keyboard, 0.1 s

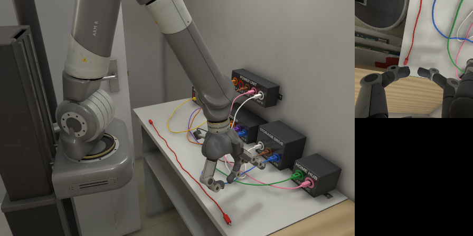R 139 553 632, 16 98 -13, 79 -5 61, 16, tips 0 -21 157, 30 125 156, 0 19 160, -30 125 157. Camera 648, 0 47 88, 100 0 0

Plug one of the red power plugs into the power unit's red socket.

> f11 s10 e4 x1
